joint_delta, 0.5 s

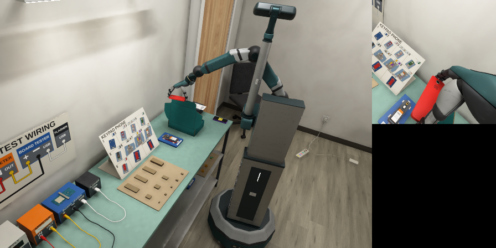R joints -96 34 88 20 15, -31 652 351, -15 0 -99, 10 100 -1, 96, tips 15 -17 120, 22 112 121, 4 111 123. Torso joints 790. Base. Camera -1516 258 1150, 82 17 -55, 27 -96 9

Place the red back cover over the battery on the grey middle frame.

R493601515371533500t501502501i500496501m500497501 B500500500
